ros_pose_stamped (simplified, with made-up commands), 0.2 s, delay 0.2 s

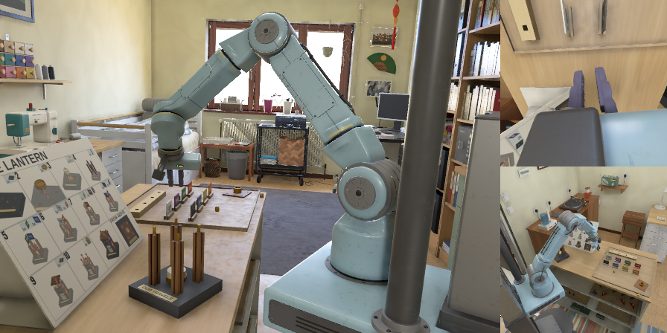R 609 16 140, 22 -31 -93, -81 -59 0, 16. Base. Camera -179 821 413, 54 -82 -19, -83 -56 4
pose: {position: {x: 0.6094, y: 0.0161, z: 0.1404}, orientation: {x: 0.875, y: -0.443, z: 0.171, w: 0.088}}
gripper: {position: 0.0162}
base: {forward: 0.0000, left: 0.0000, turn_left: 0.000}

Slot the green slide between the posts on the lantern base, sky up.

pose: {position: {x: 0.6719, y: -0.0636, z: 0.1293}, orientation: {x: 0.870, y: -0.469, z: 0.136, w: 0.073}}
base: {forward: 0.0000, left: 0.0002, turn_left: 0.000}
